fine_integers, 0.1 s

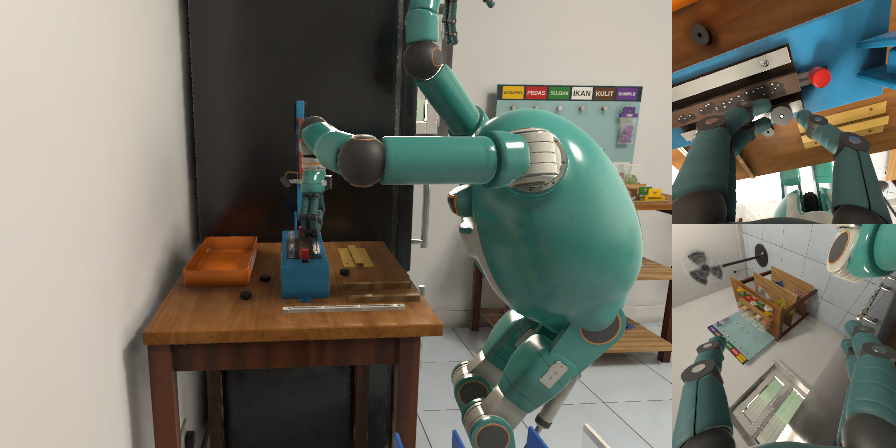R 119 -243 624, -49 -50 -71, 70 26 -66, 126, tips 0 -75 146, 12 74 147, -12 74 147. L 515 46 100, 0 0 -100, -20 -98 0, 28, tips 0 23 146, 12 -22 147, -12 -22 147. Base. Camera 386 1253 381, 6 -97 -21, -100 -7 1
11943,-24275,62409,-14450,-23583,11027,12610,0,-7492,14557,1152,7364,14674,-1151,7364,14674,51456,4609,9978,-31223,3083,41,2766,0,2281,14569,1152,-2214,14660,-1151,-2176,14665,0,0,0

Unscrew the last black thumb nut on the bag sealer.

11944,-24283,62407,-14449,-23584,11027,12610,0,-7487,14559,1152,7361,14675,-1152,7361,14675,51452,4709,9978,-29308,11186,23,2786,0,2292,14567,1152,-2226,14654,-1152,-2128,14665,-2,2,-3
